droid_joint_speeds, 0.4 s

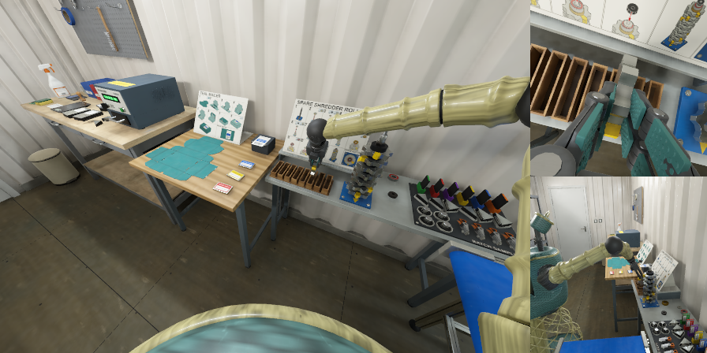R joints 122 29 47 100 85 59 91, 862 -163 117, 43 -17 -89, -36 -93 0, 18. Torso joints 557. Base. Camera 136 8 615, 76 8 -65, 11 -99 0

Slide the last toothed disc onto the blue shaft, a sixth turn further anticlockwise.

[0.37, 0.11, -0.03, 0.16, -0.18, 0.08, -0.55, 1.00, -0.003, 0.000, 0.000, 0.000]
